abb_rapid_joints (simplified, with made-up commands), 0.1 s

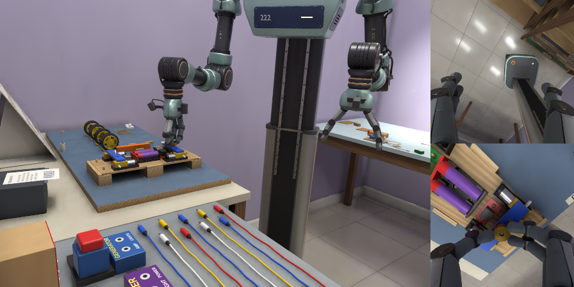R joints -2 4 105 4 -103 167, 404 -257 88, 0 0 -100, -97 -25 0, 18, tips 0 -20 130, 12 15 130, -12 15 131. L joints -28 8 137 7 -109 96, 256 254 147, 0 0 -100, 0 -100 0, 126, tips 0 75 145, 12 -74 147, -12 -74 147. Torso joints 934. Base. Camera 1267 310 379, -87 -42 -27, -44 90 4
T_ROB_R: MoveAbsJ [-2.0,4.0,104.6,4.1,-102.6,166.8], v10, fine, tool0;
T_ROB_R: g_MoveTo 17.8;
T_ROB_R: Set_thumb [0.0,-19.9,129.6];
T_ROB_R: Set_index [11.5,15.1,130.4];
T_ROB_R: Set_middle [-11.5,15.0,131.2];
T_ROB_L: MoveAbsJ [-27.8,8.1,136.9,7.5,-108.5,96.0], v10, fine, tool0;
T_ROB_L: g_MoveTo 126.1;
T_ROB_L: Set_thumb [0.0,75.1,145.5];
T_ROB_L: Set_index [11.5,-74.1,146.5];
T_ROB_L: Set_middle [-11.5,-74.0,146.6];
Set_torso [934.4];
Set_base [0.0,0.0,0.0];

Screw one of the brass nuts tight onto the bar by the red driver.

T_ROB_R: MoveAbsJ [-1.9,4.2,104.4,4.2,-102.5,165.3], v10, fine, tool0;
T_ROB_R: g_MoveTo 14.6;
T_ROB_R: Set_thumb [0.0,-19.4,129.1];
T_ROB_R: Set_index [11.5,14.6,129.9];
T_ROB_R: Set_middle [-11.5,14.0,130.6];
T_ROB_L: MoveAbsJ [-27.7,8.0,136.8,7.4,-108.6,95.9], v10, fine, tool0;
Set_base [0.0,0.1,0.0];
